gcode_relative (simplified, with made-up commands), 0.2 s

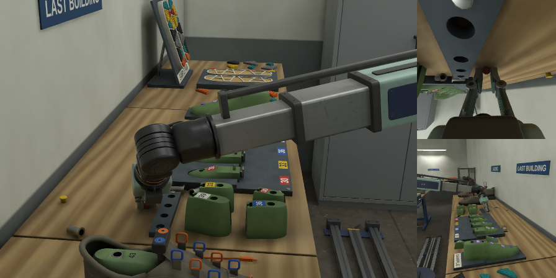R 761 65 22, 22 -62 -75, 94 33 0, 15. Camera 547 1041 517, 8 -94 -34, -100 -9 2

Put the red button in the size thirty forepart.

G91 G1 X0.0 Y-1.0 Z7.6 A0.0 B0.0 C0.0 S0.0
